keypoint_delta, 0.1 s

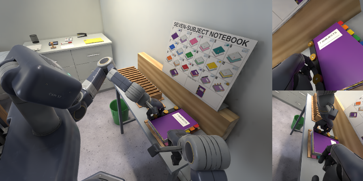R 126 479 264, 0 100 0, -1 0 100, 19, tips 17 24 106, 17 70 108, 6 44 74, -10 41 66, -21 39 60. L 97 551 501, 0 100 0, -84 0 -55, 10, tips 19 -29 106, 18 -63 108, 7 -43 68, -10 -40 61, -21 -40 55. Base. Camera 594, 0 60 80, 100 1 0

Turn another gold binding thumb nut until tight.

R500500500500500505501500496t500500500i500500500m500500500l500500500 L502501500503499511493499487t500486495i502515493m499500498r500500498l500500498 B500500500
